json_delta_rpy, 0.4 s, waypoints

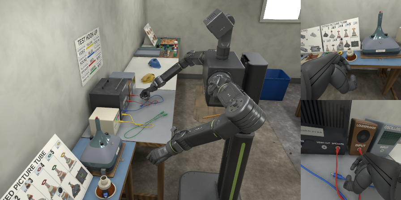R 536 -407 41, 21 44 -87, 89 -46 -2, 8, tips 15 24 90, 15 54 91, 5 36 62, -8 34 56, -18 33 50. L 353 370 163, 23 -40 -88, -87 -50 0, 8, tips 15 -25 91, 15 -54 92, 5 -36 62, -9 -34 55, -18 -32 50. Base. Camera 258 1160 911, 13 -87 -48, -99 -14 -1

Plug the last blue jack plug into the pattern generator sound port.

{"right": {"position": {"x": -3.3, "y": -5.9, "z": -5.9}, "rotation": {"roll": -1.5, "pitch": -0.8, "yaw": 2.4}, "thumb": {"thumb_x": 0.1, "thumb_y": 0.1, "thumb_z": 0.0}, "index": {"index_x": 0.0, "index_y": -0.2, "index_z": -0.1}, "middle": {"middle_x": 0.0, "middle_y": 0.0, "middle_z": 0.1}, "ring": {"ring_x": 0.0, "ring_y": 0.0, "ring_z": -0.4}, "little": {"little_x": 0.3, "little_y": 0.0, "little_z": -0.6}}, "left": {"position": {"x": -0.1, "y": 0.1, "z": 0.0}, "thumb": {"thumb_x": -0.1, "thumb_y": 0.0, "thumb_z": 0.0}, "index": {"index_x": 0.0, "index_y": 0.1, "index_z": -0.1}, "middle": {"middle_x": 0.0, "middle_y": -0.1, "middle_z": 0.2}, "ring": {"ring_x": 0.0, "ring_y": -0.1, "ring_z": 0.1}, "little": {"little_x": 0.2, "little_y": 0.0, "little_z": 0.0}}, "base": {"forward": 0.0, "left": -0.1, "turn_left": 0.0}}
